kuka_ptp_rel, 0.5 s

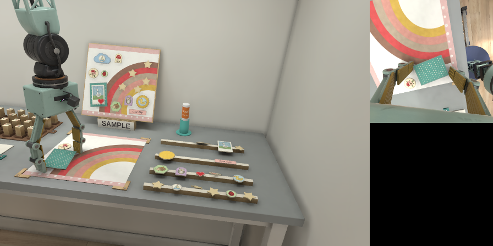R joints 32 35 137 1 8 79, 471 -278 20, 0 0 -100, -92 39 0, 124. Torso joints 121. Camera -198 -687 464, 92 3 -39, 6 -99 8

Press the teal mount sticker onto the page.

PTP_REL {A1 -0.16, A2 0.17, A3 0.04, A4 -0.57, A5 -0.17, A6 0.76}
GRIP(138.7)
